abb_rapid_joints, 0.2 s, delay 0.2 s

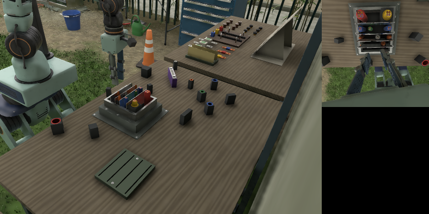R joints -38 4 -16 123 1 52 10, 367 138 155, 1 0 -100, 18 -98 0, 35. Torso joints 336. Base. Camera 936 -522 660, -39 70 -60, 86 52 5
MoveAbsJ [-38.0,4.4,-16.2,122.7,1.3,52.5,10.5], vmax, fine, tool0;
g_MoveTo 34.9;
Set_torso [336.5];
Set_base [0.0,0.0,0.0];

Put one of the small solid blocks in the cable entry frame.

MoveAbsJ [-43.0,-0.8,-10.3,133.5,0.0,46.9,10.1], vmax, fine, tool0;
Set_base [0.1,0.0,0.0];
